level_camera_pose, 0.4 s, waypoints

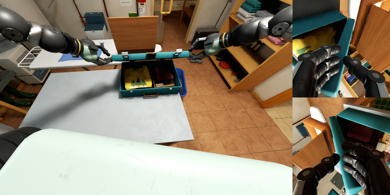R 250 327 500, -51 68 53, 6 64 -76, 4, tips 0 -12 145, 23 10 147, 0 10 147, -23 9 147. L -207 328 460, 42 69 60, -6 -63 77, 5, tips 0 12 145, 23 -9 146, 0 -10 146, -23 -10 147. Base. Head 8 58. Camera 574, 0 85 53, 100 0 0
R563582375449568553506564424004t500500500i500500500m500500500r500500500 L448582365542569560494437577005t500500500i500500500m500500500r500500500 B500500500 E500500

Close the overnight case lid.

R562589370449571548506559420004r500502501 L449589360542572555494441581004m500499500r500499500
